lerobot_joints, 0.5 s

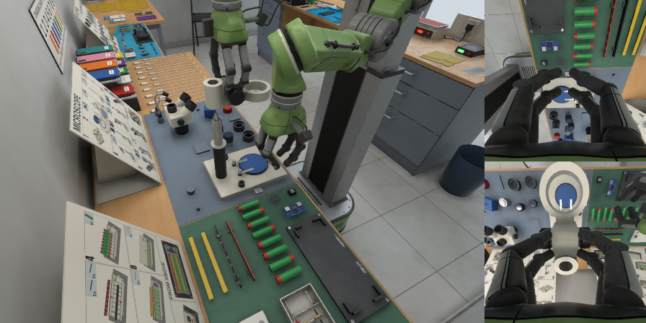R joints -39 29 49 34 119 149 69, 507 146 333, 0 1 -100, 0 100 1, 37, tips 19 -27 146, 18 27 146, -18 27 146, -18 -27 146. L joints 18 -20 69 57 130 134 -72, 459 317 200, 0 0 -100, 100 -7 0, 10, tips 19 13 146, 18 -13 146, -18 -13 146, -18 13 147. Torso joints 838. Base. Camera 724 674 614, -31 -65 -70, -90 43 0
{"right_j1.pos": -39.3, "right_j2.pos": 29.5, "right_j3.pos": 49.2, "right_j4.pos": 34.4, "right_j5.pos": 119.4, "right_j6.pos": 148.6, "right_j7.pos": 68.5, "right_grip.pos": 30, "right_thumb_x.pos": 18.9, "right_thumb_y.pos": -26.5, "right_thumb_z.pos": 145.9, "right_index_x.pos": 18.4, "right_index_y.pos": 26.9, "right_index_z.pos": 145.8, "right_middle_x.pos": -18.4, "right_middle_y.pos": 26.7, "right_middle_z.pos": 146.0, "right_ring_x.pos": -18.4, "right_ring_y.pos": -26.6, "right_ring_z.pos": 146.1, "left_j1.pos": 18.1, "left_j2.pos": -19.6, "left_j3.pos": 68.9, "left_j4.pos": 56.6, "left_j5.pos": 130.0, "left_j6.pos": 134.5, "left_j7.pos": -72.2, "left_grip.pos": 8, "left_thumb_x.pos": 18.8, "left_thumb_y.pos": 13.0, "left_thumb_z.pos": 146.3, "left_index_x.pos": 18.4, "left_index_y.pos": -12.7, "left_index_z.pos": 146.2, "left_middle_x.pos": -18.4, "left_middle_y.pos": -13.1, "left_middle_z.pos": 146.4, "left_ring_x.pos": -18.4, "left_ring_y.pos": 13.0, "left_ring_z.pos": 146.6, "t1.pos": 837.6, "forward.pos": 0.0, "left.pos": 0.0, "turn_left.pos": 0.0}

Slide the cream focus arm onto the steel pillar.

{"right_j1.pos": -39.2, "right_j2.pos": 28.7, "right_j3.pos": 50.5, "right_j4.pos": 34.3, "right_j5.pos": 118.9, "right_j6.pos": 149.3, "right_j7.pos": 67.9, "right_grip.pos": 18, "right_thumb_x.pos": 18.8, "right_thumb_y.pos": 0.2, "right_thumb_z.pos": 135.3, "right_index_x.pos": 18.4, "right_index_y.pos": -11.5, "right_index_z.pos": 128.3, "right_middle_x.pos": -18.4, "right_middle_y.pos": -11.6, "right_middle_z.pos": 128.5, "right_ring_x.pos": -18.4, "right_ring_y.pos": 12.2, "right_ring_z.pos": 127.6, "left_j1.pos": 17.8, "left_j2.pos": -20.1, "left_j3.pos": 69.2, "left_j4.pos": 57.0, "left_j5.pos": 129.8, "left_j6.pos": 134.7, "left_j7.pos": -72.1, "left_grip.pos": 8, "left_thumb_x.pos": 18.8, "left_thumb_y.pos": 13.1, "left_thumb_z.pos": 146.3, "left_index_x.pos": 18.4, "left_index_y.pos": -13.0, "left_index_z.pos": 146.3, "left_middle_x.pos": -18.4, "left_middle_y.pos": -13.4, "left_middle_z.pos": 147.0, "left_ring_x.pos": -18.4, "left_ring_y.pos": 12.5, "left_ring_z.pos": 146.1, "t1.pos": 837.8, "forward.pos": 0.4, "left.pos": 1.5, "turn_left.pos": 0.0}
